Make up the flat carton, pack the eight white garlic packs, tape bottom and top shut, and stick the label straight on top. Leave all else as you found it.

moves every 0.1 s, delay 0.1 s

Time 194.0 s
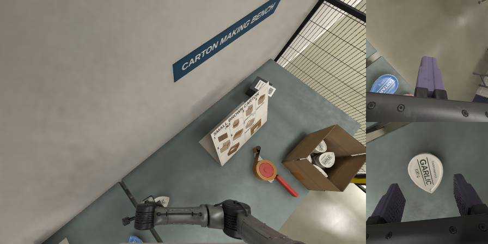C569 R465702223500600500449500586075e547658220 L520668106558568455486454412000e427651171 E500569

R504520500
R506529500500498500500
R506532500500498500500
R504531500500498500500e502500501
R502528500e499500502
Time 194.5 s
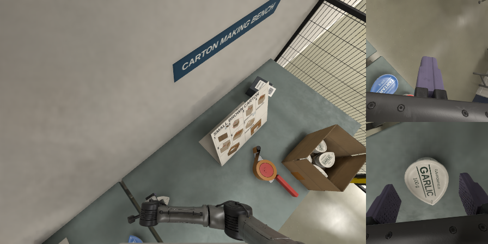C569 R467714223500600500447500585090e548658219 L520669106558568455486454412000e427651171 E500569

R500523500e497500501
R500518499
R500510499
hold
hold
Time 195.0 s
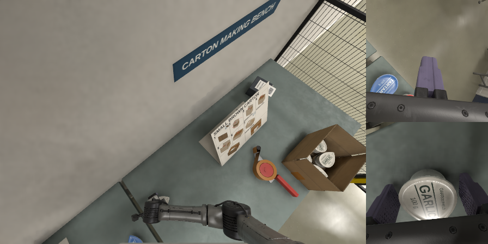C569 R467723222500600500446500584090e547658219 L520668106558568455486454412000e427651171 E500569

hold
R500500500500500500471
hold
hold
hold
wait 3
